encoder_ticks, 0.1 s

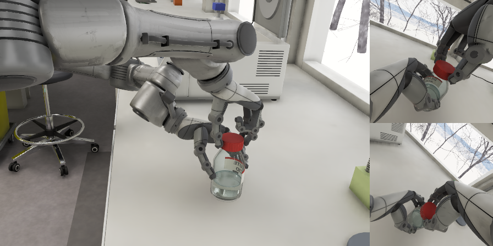R joints 112 65 -107 89 -79 47 -150, 689 -185 142, -1 0 -100, 96 28 -1, 45, tips 14 20 134, 26 81 136, 7 81 136, -11 43 71. L joints 72 23 -54 93 -155 65 -58, 688 -181 66, 29 -78 -56, -94 -34 0, 60, tips 12 -13 134, 25 -89 136, 7 -89 136, -11 -85 131. Torso joints 623. Camera 490 -810 487, 14 89 -44, 99 -13 5
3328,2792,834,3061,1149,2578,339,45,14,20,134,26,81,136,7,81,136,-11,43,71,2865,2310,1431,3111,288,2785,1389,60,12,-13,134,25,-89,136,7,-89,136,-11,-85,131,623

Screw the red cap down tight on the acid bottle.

3378,2761,789,3078,1071,2622,555,27,15,46,127,24,68,133,7,69,132,-11,43,68,2865,2311,1432,3112,288,2785,1389,45,13,-46,127,24,-70,133,7,-78,133,-11,-81,131,623
